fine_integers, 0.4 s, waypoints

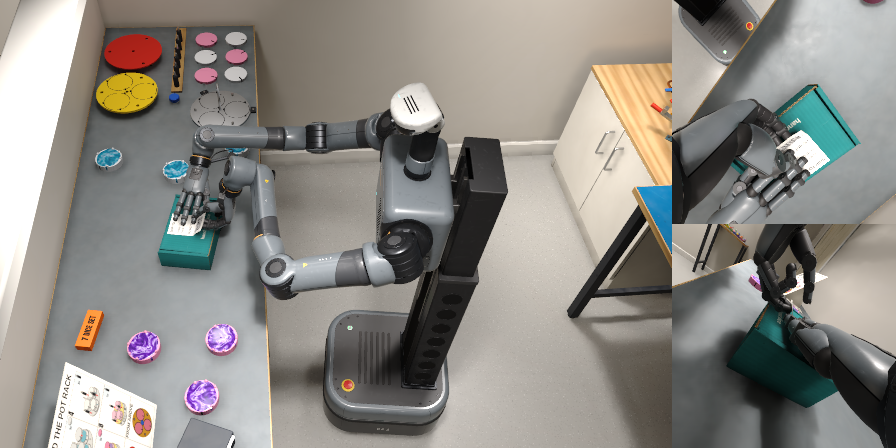R 662 -152 877, 6 30 -95, 13 94 31, 29, tips 58 103 74, 33 143 96, 6 155 100, -22 145 97. L 626 -55 959, 87 1 -49, 49 -10 86, 22, tips 17 -30 124, 25 -69 126, 6 -68 126, -13 -40 67. Base. Camera 264 1069 2408, -2 -62 -79, -100 -4 5
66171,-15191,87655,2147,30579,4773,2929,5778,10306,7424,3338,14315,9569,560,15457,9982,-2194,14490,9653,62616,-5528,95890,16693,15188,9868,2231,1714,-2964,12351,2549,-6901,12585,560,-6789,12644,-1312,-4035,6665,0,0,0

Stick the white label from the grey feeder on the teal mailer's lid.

66064,-15347,86429,2141,30904,3884,1375,5784,10302,7427,3241,13638,10257,560,14416,10985,-2092,13863,10213,62748,-5526,95803,16726,15197,9848,3049,1548,-1997,12368,2541,-6704,12531,560,-6714,12550,-1308,-4099,6663,2,0,-3
